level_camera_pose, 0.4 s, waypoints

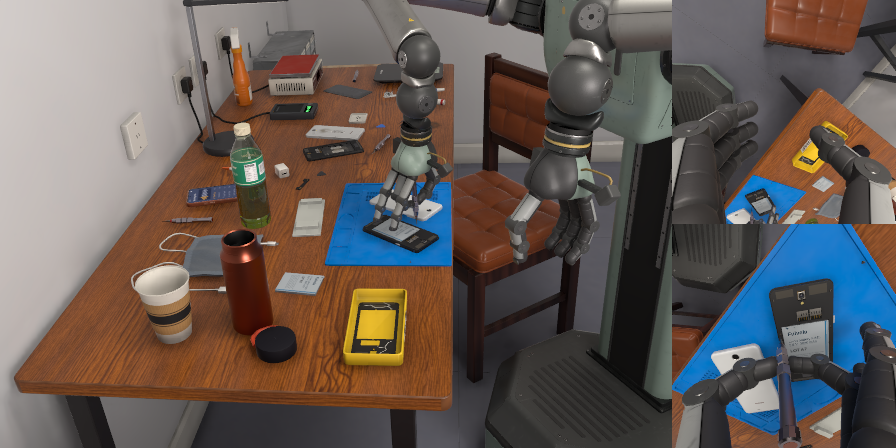R 103 706 1294, -4 100 5, -77 0 -64, 5, tips 0 -13 129, 23 81 144, 0 10 131, -23 81 144. L 245 554 862, -16 98 -8, -90 -18 -40, 52, tips 0 36 145, 23 -34 146, 0 -34 146, -23 -34 146. Base. Camera 770, -4 49 87, 100 8 0
R526676573496600505423500436005t500500500i500500500m500500500r500500500 L561638465484598492410482460052t500500500i500500500m500500500r500500500 B500500500

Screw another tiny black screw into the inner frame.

R526676573494600500504500400000t500521483i500501499m500467467r500501500
